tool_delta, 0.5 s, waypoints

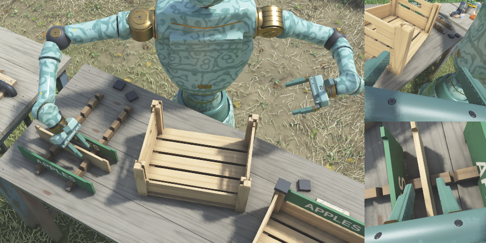R -406 1472 895, 51 82 -26, -48 2 -88, 37. L 382 1323 1018, -95 31 -6, -9 -11 99, 110. Base. Camera 1553, -1 82 57, 100 2 0

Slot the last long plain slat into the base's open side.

R488500515500500500500 L500500500500500500500 B500500500
